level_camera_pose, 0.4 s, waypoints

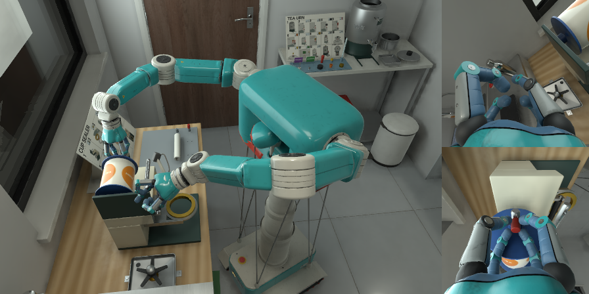R -403 858 842, 2 97 -25, 77 -17 -62, 21, tips 0 -17 123, 17 0 123, 0 17 123, -17 0 123. L -261 762 570, -89 41 -20, -20 5 98, 6, tips 0 0 123, 19 0 91, 0 -19 91, -19 0 91. Base. Camera 1190, -2 70 72, 100 3 0
R399715460502597475577483438021t500500500i500500500m500500500r500500500 L435691392411541480480505598006t500500500i500500500m500500500r500500500 B500500500

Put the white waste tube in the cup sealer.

R401708473503597476581484444060t500480500i520500500m500520500r480500500
